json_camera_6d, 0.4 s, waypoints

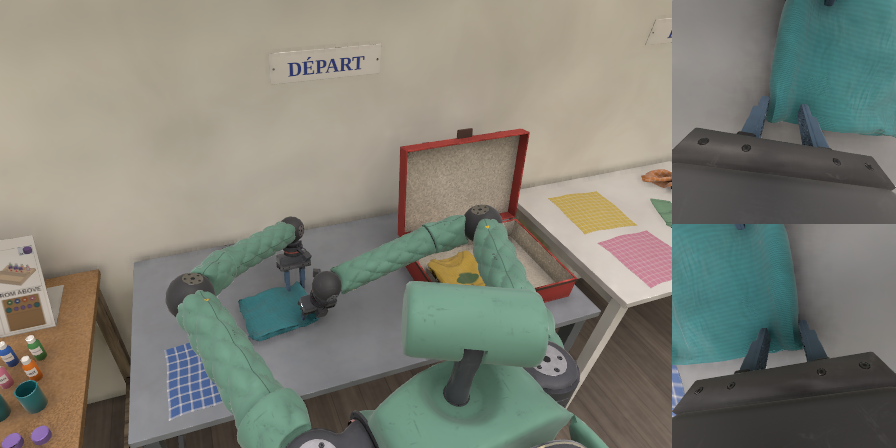R -83 297 1514, -27 55 79, 89 -18 43, 41. L -143 217 1614, 4 96 29, -91 15 -40, 41. Base. Camera 1192, 1 -78 -62
{"right": {"position": [-0.083, 0.297, 1.514], "rotation": [-0.374, -0.815, 0.443, 0.887, -0.175, 0.426], "gripper": 0.041}, "left": {"position": [-0.143, 0.217, 1.614], "rotation": [0.423, 0.242, -0.873, -0.905, 0.155, -0.395], "gripper": 0.041}, "base": [0.000, 0.000, 0.000]}

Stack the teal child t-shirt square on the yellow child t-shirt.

{"right": {"position": [-0.088, 0.302, 1.514], "rotation": [-0.378, -0.812, 0.444, 0.889, -0.184, 0.419], "gripper": 0.027}, "left": {"position": [-0.147, 0.221, 1.614], "rotation": [0.419, 0.242, -0.875, -0.907, 0.164, -0.388], "gripper": 0.027}, "base": [0.000, 0.000, 0.000]}
